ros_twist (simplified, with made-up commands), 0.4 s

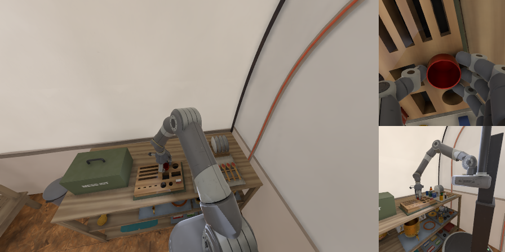R 610 168 78, 0 -3 -100, 90 -44 1, 54, tips 0 -36 176, 30 31 177, 0 40 178, -30 31 177. Base. Camera 22 134 959, 74 -21 -64, -27 -96 0

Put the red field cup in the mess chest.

twist: {linear: {x: 0.000, y: 0.000, z: 0.000}, angular: {x: 0.00, y: 0.00, z: 0.00}}
gripper: {position: 0.060}
thumb: {thumb_x: 0.000, thumb_y: -0.027, thumb_z: 0.003}
index: {index_x: 0.000, index_y: 0.006, index_z: 0.000}
middle: {middle_x: 0.000, middle_y: 0.036, middle_z: 0.004}
ring: {ring_x: 0.000, ring_y: 0.006, ring_z: 0.000}
cmd_vel: {linear: {x: 0.000, y: 0.000}, angular: {z: 0.000}}
